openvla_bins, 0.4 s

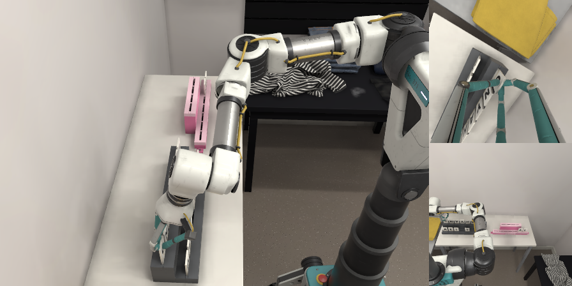R -134 255 1039, -29 68 67, -96 -24 -17, 0, tips 0 -8 198, 3 4 199, -4 4 199. Base. Camera 1031, 0 -72 -69

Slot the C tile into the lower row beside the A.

151 100 113 128 128 128 80 128 128 128 128 128 128 128 128 128 128 128 128
